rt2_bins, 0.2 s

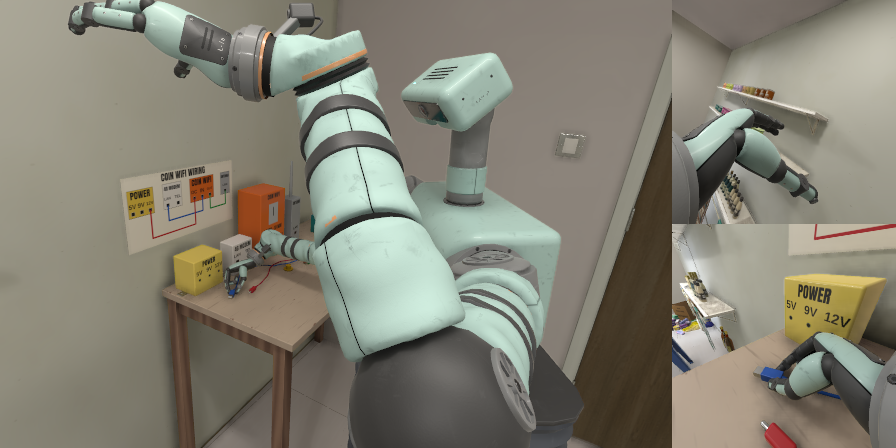R 532 -443 13, 3 70 -71, 100 -4 0, 3, tips 13 28 104, 13 50 105, 5 37 56. L 472 213 664, 77 -61 -19, -63 -68 -38, 81, tips 13 10 103, 18 -89 104, 3 -89 105. Base. Camera 283 644 641, -5 -94 -33, -100 3 7

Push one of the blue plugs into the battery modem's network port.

0 127 128 139 128 128 123 255 128 128 128 128 128 128 128 128 126 128 128 128 128 128 128 0 128 128 128 128 128 128 128 128 128 128 128 128
